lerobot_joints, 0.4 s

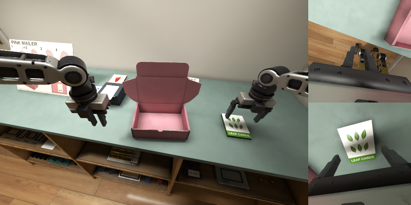R joints 87 55 -103 79 91 -74 30, 498 -362 872, 0 0 -100, -12 -99 0, 110. L joints 111 53 -122 117 95 -71 60, 388 223 932, 0 0 -100, 1 -100 0, 26. Torso joints 419. Base. Head 3 43. Camera 122 5 1297, 72 4 -69, 6 -100 0
{"right_j1.pos": 86.5, "right_j2.pos": 55.2, "right_j3.pos": -102.7, "right_j4.pos": 78.7, "right_j5.pos": 91.3, "right_j6.pos": -74.2, "right_j7.pos": 30.2, "right_grip.pos": 100, "left_j1.pos": 111.0, "left_j2.pos": 53.1, "left_j3.pos": -122.0, "left_j4.pos": 117.2, "left_j5.pos": 94.7, "left_j6.pos": -70.9, "left_j7.pos": 60.2, "left_grip.pos": 23, "t1.pos": 419.5, "forward.pos": 0.0, "left.pos": 0.0, "turn_left.pos": 0.0, "pan.pos": 3.5, "tilt.pos": 43.5}

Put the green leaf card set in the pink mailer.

{"right_j1.pos": 82.2, "right_j2.pos": 53.3, "right_j3.pos": -102.8, "right_j4.pos": 75.6, "right_j5.pos": 90.4, "right_j6.pos": -70.2, "right_j7.pos": 29.0, "right_grip.pos": 100, "left_j1.pos": 111.0, "left_j2.pos": 53.1, "left_j3.pos": -122.0, "left_j4.pos": 117.2, "left_j5.pos": 94.7, "left_j6.pos": -70.9, "left_j7.pos": 60.2, "left_grip.pos": 23, "t1.pos": 419.5, "forward.pos": 0.0, "left.pos": 0.1, "turn_left.pos": 0.0, "pan.pos": 3.5, "tilt.pos": 43.5}
